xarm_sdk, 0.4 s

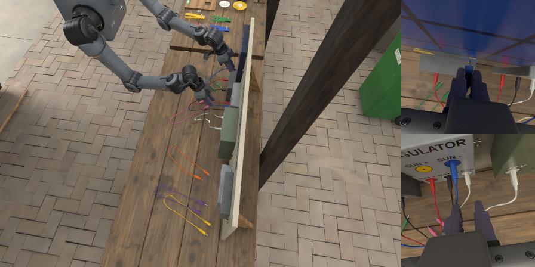R 598 -285 239, 50 -1 -86, -1 -100 0, 21. L 681 -66 268, 49 -1 -87, -1 -100 0, 11. Base. Camera 650 -1012 1242, -7 47 -88, 99 14 0
right.set_servo_cartesian([598.2, -285.0, 239.2, -179.8, -30.2, -0.9])
right.set_gripper_position(193)
left.set_servo_cartesian([681.3, -66.2, 267.6, 179.9, -29.7, -0.8])
left.set_gripper_position(102)
base.move(0.0, 0.0, 0.0)

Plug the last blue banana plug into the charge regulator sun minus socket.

right.set_servo_cartesian([599.1, -284.8, 239.5, -179.8, -30.1, -0.9])
left.set_servo_cartesian([691.4, -66.7, 271.4, 180.1, -30.7, -0.9])
left.set_gripper_position(3)
base.move(0.1, 0.0, 0.0)
